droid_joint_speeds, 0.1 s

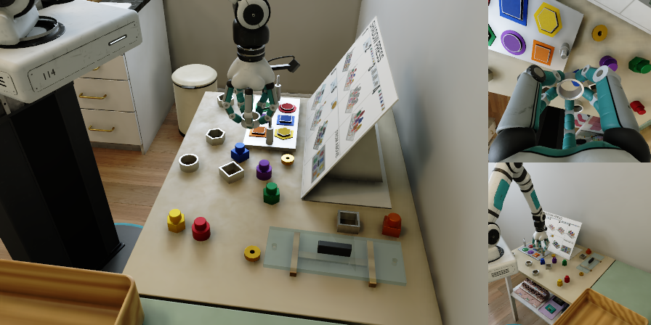R joints -34 34 119 -1 27 138, 428 252 886, 0 -1 -100, -22 -97 1, 41, tips 0 -27 146, 27 -9 146, 17 23 146, -17 24 146, -26 -9 146. Torso joints 745. Base. Camera 834 -488 1418, -39 68 -62, 87 49 -1

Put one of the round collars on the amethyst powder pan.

[-0.48, 0.05, -0.27, 0.00, 0.23, 0.48, 0.83, 0.000, 0.000, 0.000, 0.000, 0.000, 0.000, 0.000, 0.000, 0.000, 0.000, 0.000, 0.000, 0.000, 0.000, 0.000, -0.001, 0.000, 0.000, 0.00]
